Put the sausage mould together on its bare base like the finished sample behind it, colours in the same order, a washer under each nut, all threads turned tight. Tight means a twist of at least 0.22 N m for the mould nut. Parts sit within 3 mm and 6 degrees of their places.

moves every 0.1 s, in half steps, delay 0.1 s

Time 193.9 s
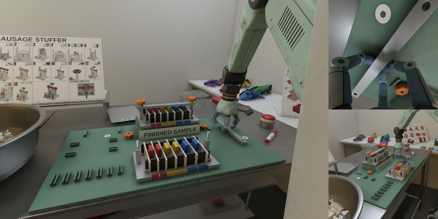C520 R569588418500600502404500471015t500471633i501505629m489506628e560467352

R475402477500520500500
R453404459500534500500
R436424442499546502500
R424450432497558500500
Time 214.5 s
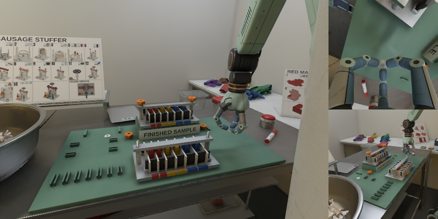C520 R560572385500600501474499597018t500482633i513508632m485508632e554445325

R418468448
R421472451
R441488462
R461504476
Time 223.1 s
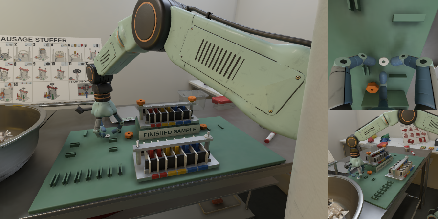C520 R440588401500600500526500597036t500474632i522513633m477513632e498491344

R500510500
R500508500
R500508500
R500510500
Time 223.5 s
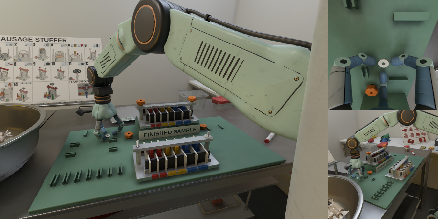C520 R440590401500600500526500597036t500474632i522513633m477513632e498492345

R500508500
R500506500
R500500500
hold
hold
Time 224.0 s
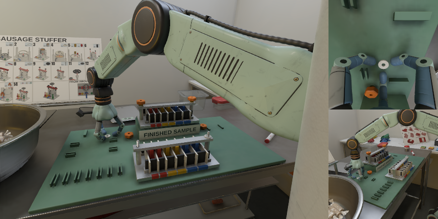C520 R440591401500600500526500597036t500474632i522513632m477513632e497493345

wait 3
Rt500506500i496498500m504498500
hold
Rt500505500i496497500m504498500
Rt500503500i496497500m504498500
Rt500503500i496498500m504498500
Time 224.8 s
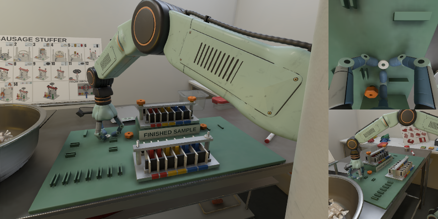C520 R440591401500600500526500597027t500479632i519511632m481511632e497493345

Ri496498500m504498500
R500502500t500503500i496498500m504498500
Rt500504500i496498500m504498500
R500504500t500499500i500499500m499500500
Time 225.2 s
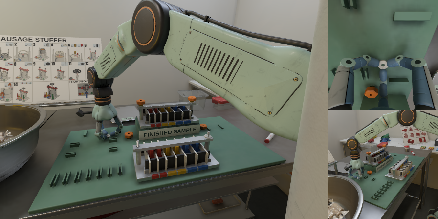C520 R440591401500600500526500597019t500482632i515509632m485509632e497493345

Rt500501499i497498498m502498498
Rt500502498i496497497m504497497
R501502498
hold
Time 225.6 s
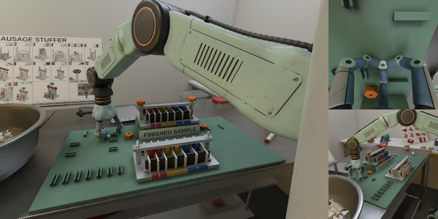C520 R440591401500600500526500597018t500482632i514508632m485508632e497493345

hold
hold
R505478494
R514454483
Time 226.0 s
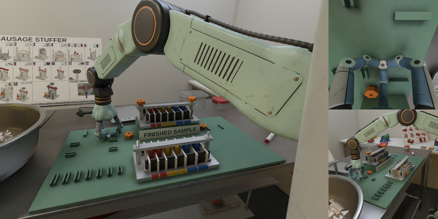C520 R440591401500600500526500597018t500482632i514508632m486508632e498493345

R533446460
R553450438
R562454427
R565458424
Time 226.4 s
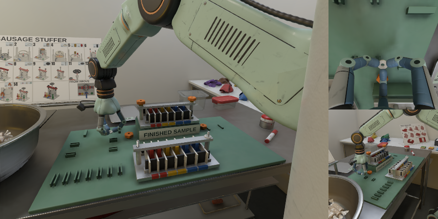C520 R447581393500600500526500596018t500482632i514508632m486508632e503477339

R566460422
R566462422
R563464423
R565464421
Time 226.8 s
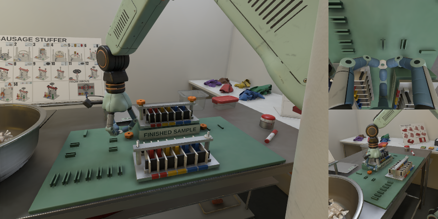C520 R462572376499600501526500596018t500482632i514508632m486508632e515458328

R565466424
R561472429
R548488444
R530502463
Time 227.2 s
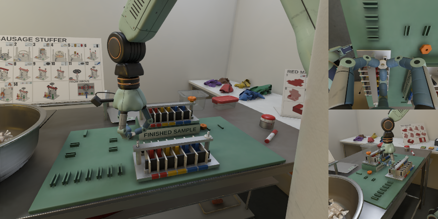C520 R476565359499600501526500596018t500482632i514508632m486508632e527446315

R514506483
hold
hold
hold
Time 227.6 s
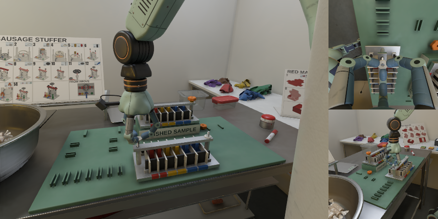C520 R480565354500600500526500596018t500482632i514508632m486508632e530444313

hold
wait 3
R498502499497500500500
R497506497
R498508499
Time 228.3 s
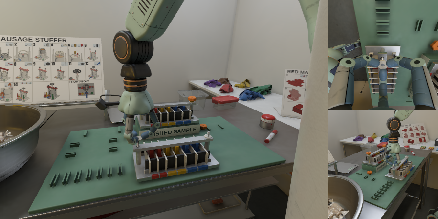C520 R480565354500600499526501596018t500482632i514508632m486508632e530444313

R500510500
R500510500
R500498500
hold
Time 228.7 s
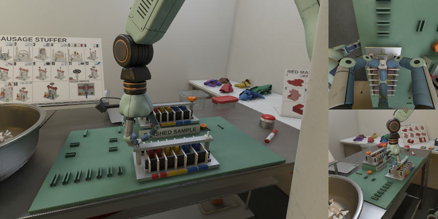C520 R480567354500600499526501596018t500482632i514508632m486508632e529445314

hold
hold
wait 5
R502502501
R502506501
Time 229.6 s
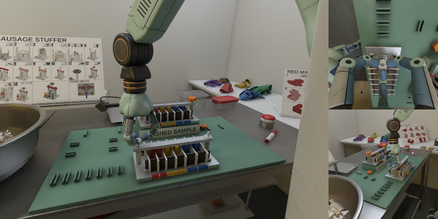C520 R480566354500600499526501596018t500482632i514508632m486508632e529444313

R500510500499500502500
R500510500
R500508500
R500508500
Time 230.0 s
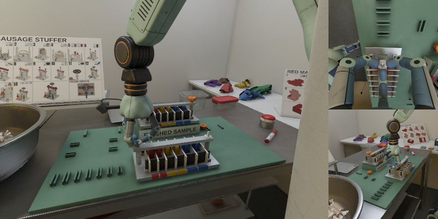C520 R480568354499600498526502596018t500482632i514508632m486508632e529445314

R500510500499500502500
R500510500
R500510500
R500508500
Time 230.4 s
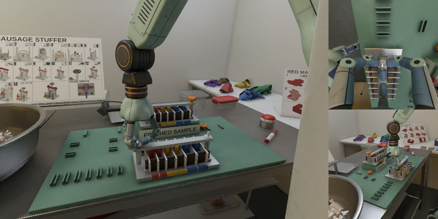C520 R480570354499600498526503596018t500482632i514508632m486508632e528446315

R500504500
R500502500
hold
hold
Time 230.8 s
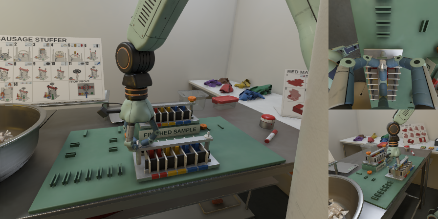C520 R480571354499600497526503596018t500482632i514508632m486508632e527446316

Rt500502499i498498498m502498499
Rt500501500i499499500m501500500
Rt500499500i501501500m499501500
Rt500496500i503502500m497502500
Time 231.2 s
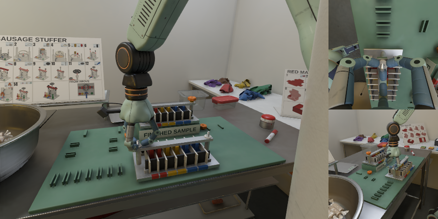C520 R480571354499600497526503596018t500482632i514508632m485508632e527446316

Rt500494500i506504500m494503500
Rt500493500i507504500m491505500
Rm491505501
Rm493504501
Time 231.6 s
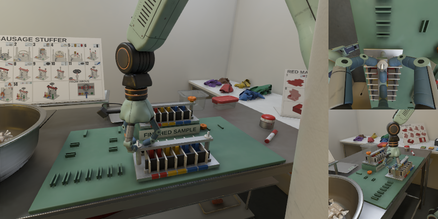C520 R480571354499600498526503596032t500475632i520511632m479512632e527446316

Rm495503501
hold
R500496500m498501502
R500476500
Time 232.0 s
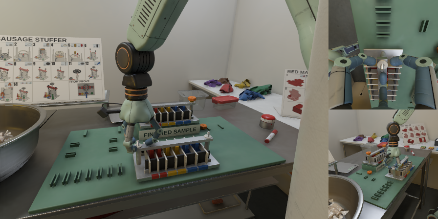C520 R480571354499600498526503596038t500474632i522512632m475514632e527446316

R502458501m501499501
R508454506500496500500m503498499
R510464510500492500500m503498499
R506480508500494500500
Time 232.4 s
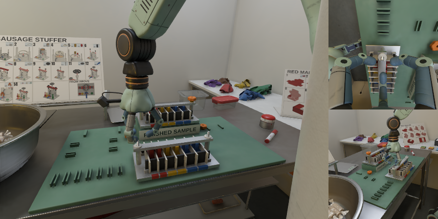C520 R481563355498600498524503597037t500474632i522512632m476514633e531444313

hold
Rm501500500
hold
Rt500500501i501501501
Rt500492507i508504507m493504507
Rt500474515i523513515m478513515
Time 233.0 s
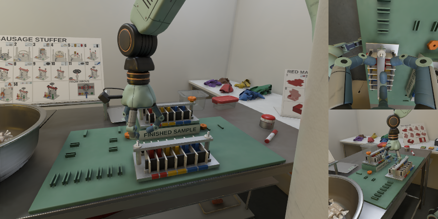C520 R481561356498600498522503597037t500473633i522513633m477513633e532443312

Rt500461514i536521514m465520514
Rt500460507i539523506m461522506
Rt500471500
Rt500483498i514508498m485508498
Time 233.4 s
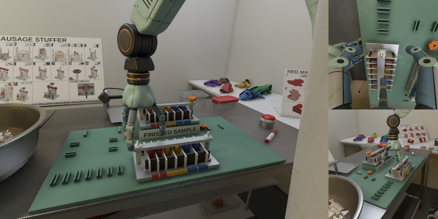C520 R481561356499600498522503597127t500430649i562536648m438536649e532443312

hold
hold
R502474501t500506500i494496500m506497500
R503446503500498500500t500513500i490494500m511494500
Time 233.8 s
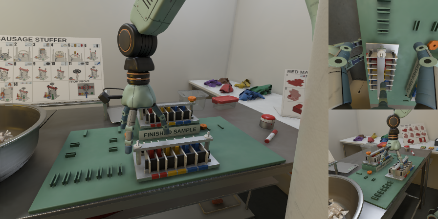C520 R481561356499600498522503597142t500419647i571541647m429541647e532443312

R506422505500494500500i490495500
R511410512500490500500t500509499i491495499m509495499
R525408526500478500500t500505499i491495499m509495499
R541416541502464501500t500505500i491495500m510495500
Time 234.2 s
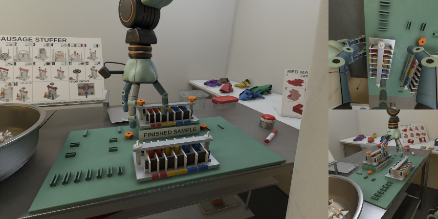C520 R483543358498600498516502599117t500433647i557533647m442533647e539439306

R557446557502452501500t500505500i490494500m511494500
R568476569502442501500t500507500i489494500m511494500
R571496574503436500500t500508500i490494500m510494500
R574500574503434500500t500509500i490494500m510494500
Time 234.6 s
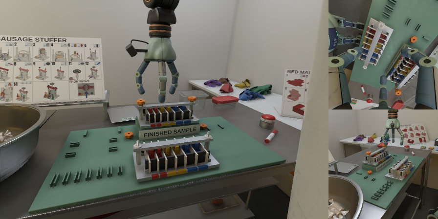C520 R496533371497600498477501597093t500440647i545526647m455526647e544438304

R573502572503436500500t500508500i490494500m510494500
R574502574504436501500t500508500i490494500m510494500
R574502574506436499500t500508500i490494500m510494500
R573500575506436499500t500512500i496497500m504498500
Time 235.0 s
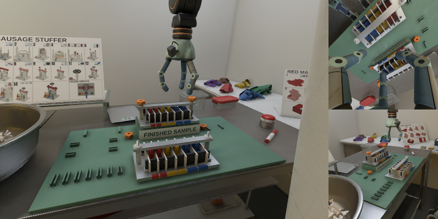C520 R513533388496600500434498575068t500451647i533519647m467519647e545440310

R571500574504436498500t500512500i496497500m504498500
R571502574504436498500t500512500i497499500
R574502574506436499500t500501499i495498499m504497499
R574504574506436499500t500503499i491495498m509495498
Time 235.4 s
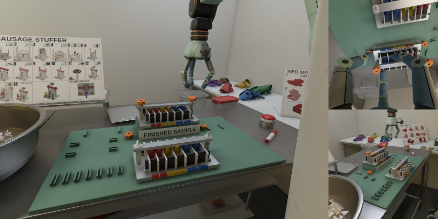C520 R529533404496600501406496535051t500465647i528516647m472516647e546443320

R568524569506440499500t500502500i499499500m501499500
R559550561504446498500t500506499i497498499m503498499
R541576544504460498500t500503501i504502501m496502501
R526598529504476498500m497502501
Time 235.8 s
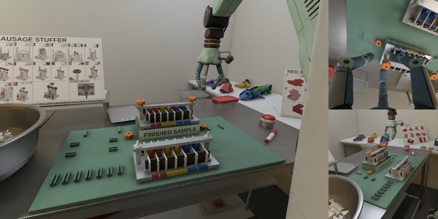C520 R544540418496600502400496493042t500468646i524514646m476514646e550449332

R517608517503484500500
R510610510501490498500
R505602507501496498500
R502592501502498501500
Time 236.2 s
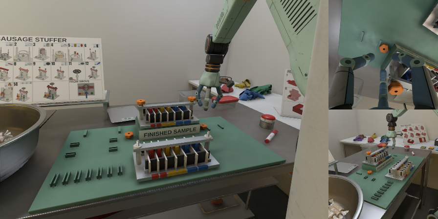C520 R547564422496600502402497482046t500469647i527515646m473516647e551457342

R500570500502498501500
R500548500
R500526500
hold
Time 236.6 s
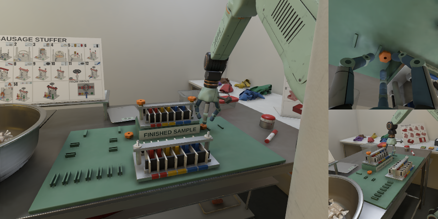C520 R547578422496600503402496481047t500469647i527515646m473516647e551463349

hold
hold
hold
R500514500
R498526499501500498500
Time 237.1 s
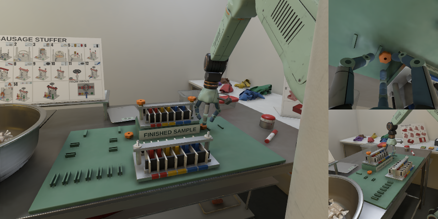C520 R548578422496600503402496481047t500469647i527515646m473516647e551464349

R497530500
R499528502
R500518503
hold
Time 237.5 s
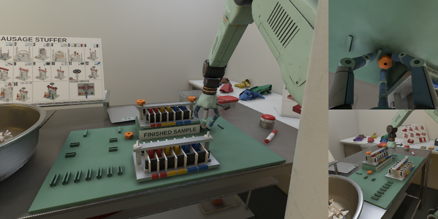C520 R547585422496600504402497481047t500469647i527515646m473516647e550466352

hold
hold
Rt500506500i496498500m504497500
hold
Rt500506500i496498500m505497500
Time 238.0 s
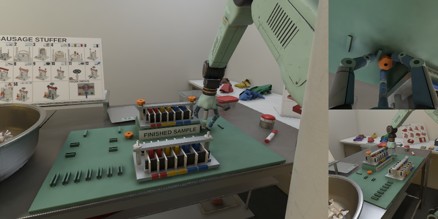C520 R547585422496600504402497481042t500472647i525514647m475514647e550467352

Rt500506500i496498500m505498500
Rt500506500i499500500m501500500
Rt500506500i500501500
Rt500506500i500501500
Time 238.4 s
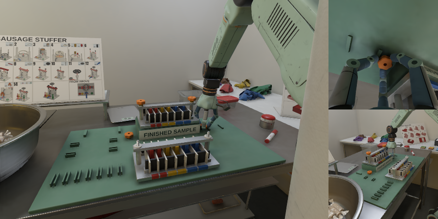C520 R547585422496600504402497481034t500479647i524513647m477513647e550467352

Rt500502499i497498499m504499499
R498500499t500505497i493496497m508496497
Rt500508495i489493495m512494495
R498484499t500510495i488494495m512494495
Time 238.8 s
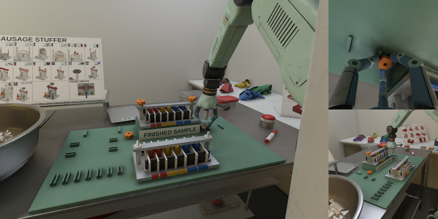C520 R547585422496600504402497481032t500480647i523512646m478512646e550467352

R498458499m511495496
R500428497t500508497m511494496
R500406497i488495496
R497392497498498499500
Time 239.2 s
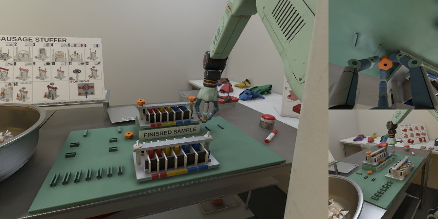C520 R547573422496600504402497481030t500482646i523512646m478512646e551463348

R494384495498496499500
R491384492500494500500
R487384487500492500500
R479388478497486500500
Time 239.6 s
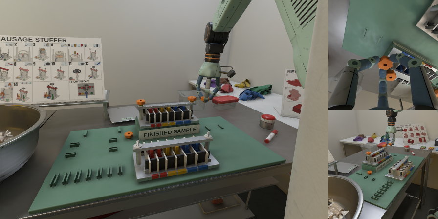C520 R545548420497600504403498477030t500482646i522513646m478512647e551454338

R468396469497480500500
R451424452498470499500
R431460433498458499500
R420486421498450499500
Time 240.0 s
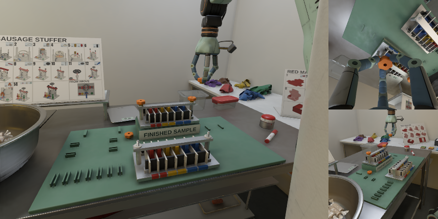C520 R537528411497600503409498459030t500482646i522513646m478512647e549446327

R417498419498446499500
R417500419497448500500t500507497m513494495
R417500419499448502500
R416500416499446502500
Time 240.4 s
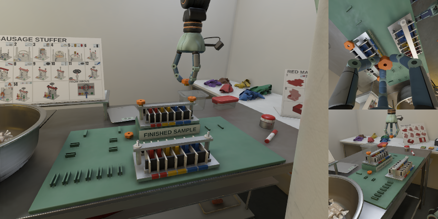C520 R518527393497600501432499427030t500482646i522513646m478512647e546441314

R416500416497448500500
R417500419497448500500
R418502420497448503500
R417508419497448503500
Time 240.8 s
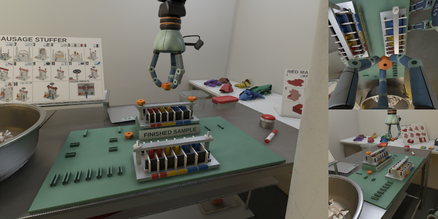C520 R499527375498600499466498406030t500482646i522513646m478512646e545438305

R418518423497450503500
R430544435499456502500
R451578452499470502500
R468600469497482503500
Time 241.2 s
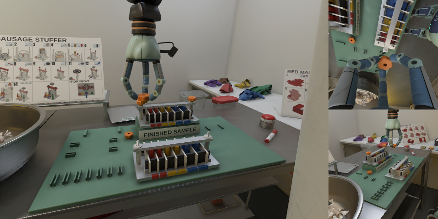C520 R483535359498600498501498400030t500482646i522513646m478512646e543438303

R481604485499490502500
R492592494499494502500
R497568497
R500540500
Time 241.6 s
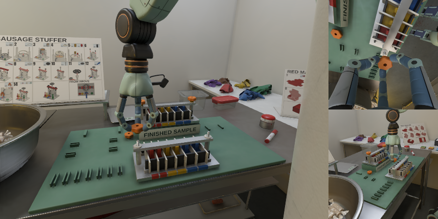C520 R480556356497600496509497400030t500482646i522513646m478512646e535441309

hold
hold
hold
R500500500
hold
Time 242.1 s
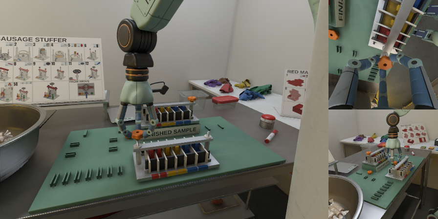C520 R480559356497600496508497400030t500482646i522513646m478512646e533442311

Rt500506498
hold
hold
R500502500
R498504499
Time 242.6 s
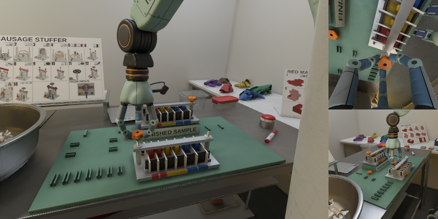C520 R480559356497600497508497400030t500482646i522512646m478511646e533442311

R498508499
R498510499
R500510500
R501508498
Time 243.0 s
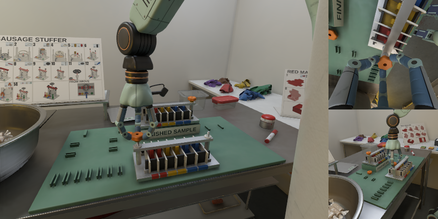C520 R479561355497600497508497400030t500482646i523512646m478511646e532443312

R500510500
R500510500
R500510500
R500508500
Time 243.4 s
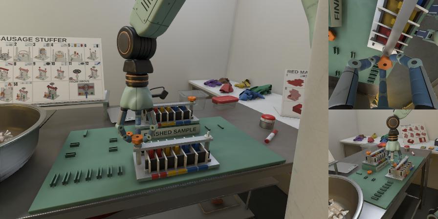C520 R479563355497600496508497400030t500482646i523512646m478511646e531443313

R500506500
R500500500
hold
Ri488494495m513494494
hold
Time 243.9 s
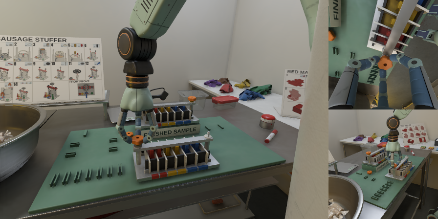C520 R480563355497600497508497400031t500482647i523512646m478512646e531444313

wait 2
Rt500504499i493496498m508497497
Rt500501500i499499500m501499500
Rt500498500i501501500m499501500
R500500500500494500500t500496500i503502500m497502500
R498500499501472498500t500489500i506504500m494504500
R498500496504448498500
R498500493507438498500i501501500m499501500
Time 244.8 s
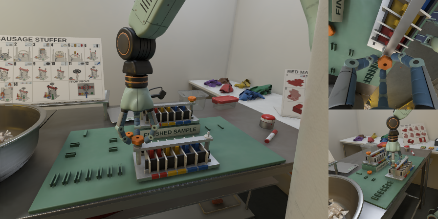C520 R479563355498600497523498403043t500474647i527515647m474515647e531444313

R501500493507440498500i498499500
R501500496504464498500
hold
hold
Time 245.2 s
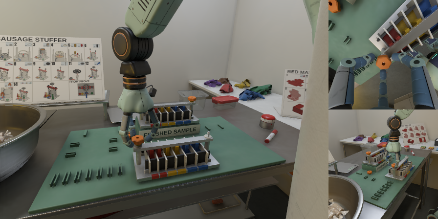C520 R479563354500600501555501416045t500470647i527515647m473515647e531443312

Rt500506500i495498500m505498500
hold
Rt500506500i495498500m505498500
R500500500500508500500t500506500i495497500m505497500
